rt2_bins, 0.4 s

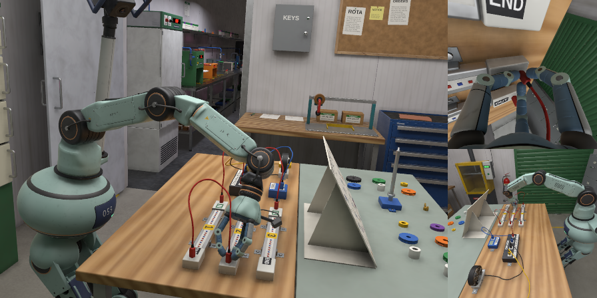R 585 -328 49, -17 -55 -82, -26 -78 57, 16, tips 0 -14 145, 16 7 145, -16 7 145. Base. Camera 754 -1245 561, -21 95 -25, 97 23 5

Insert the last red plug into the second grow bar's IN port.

0 129 134 136 128 128 128 204 128 126 129 126 128 129 129 128 129 128 128 128
